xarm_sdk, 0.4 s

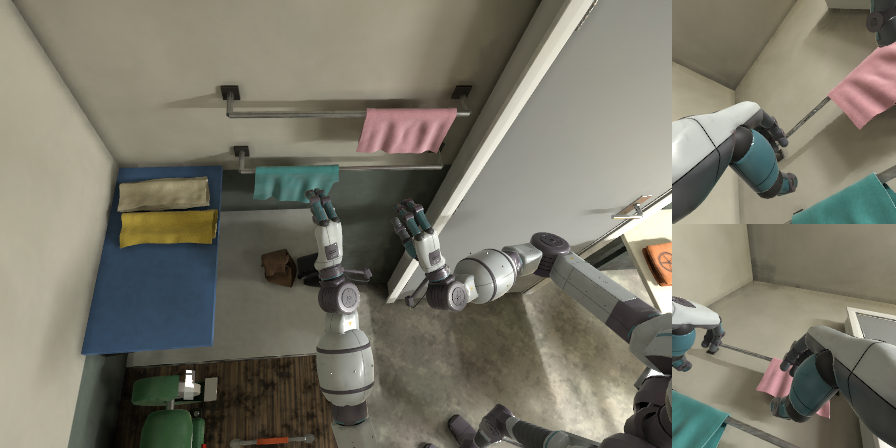R 770 35 1311, 98 -16 -8, 8 -2 100, 50, tips 21 23 153, 29 93 154, 6 93 155. L 927 198 1329, 95 -30 -12, -12 4 -99, 49, tips 21 -23 153, 30 -93 154, 6 -93 154. Base. Camera 514 572 2227, 32 -37 -87, -64 -76 8
right.set_servo_cartesian([770.1, 35.0, 1311.5, 94.6, -0.2, 81.0])
right.set_gripper_position(355)
right.move_thumb(21.4, 22.9, 153.1)
right.move_index(29.5, 93.1, 154.4)
right.move_middle(5.7, 93.1, 154.6)
left.set_servo_cartesian([927.4, 197.8, 1328.8, -97.0, 0.3, -107.8])
left.set_gripper_position(352)
left.move_thumb(21.3, -23.2, 153.0)
left.move_index(30.1, -92.8, 154.0)
left.move_middle(5.6, -93.0, 154.3)
base.move(0.0, 0.0, 0.0)

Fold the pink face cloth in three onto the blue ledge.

right.set_servo_cartesian([763.8, -21.5, 1319.5, 80.9, -0.4, 80.3])
right.set_gripper_position(357)
right.move_thumb(21.5, 22.7, 153.1)
right.move_middle(5.7, 93.5, 154.5)
left.set_servo_cartesian([907.2, 134.8, 1325.5, -83.2, 0.0, -106.5])
left.set_gripper_position(354)
left.move_thumb(21.4, -22.5, 153.0)
base.move(-0.2, 0.0, 0.0)
